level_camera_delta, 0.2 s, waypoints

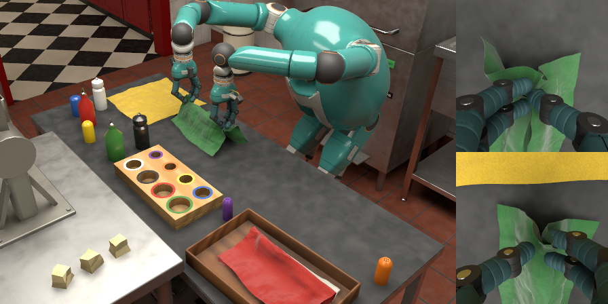R -142 814 1477, 0 100 0, 79 0 62, 8, tips 0 -6 143, 12 20 146, -12 19 145. L -11 814 1318, -1 100 0, -79 0 -61, 0, tips 0 5 146, 12 -8 147, -12 -7 148. Base. Camera 902, 0 57 82, 100 0 0

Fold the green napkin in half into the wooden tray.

R502500501500500500568t500458502i500526501m500525501 L500500500t500491496i500506497m500508497 B500500500
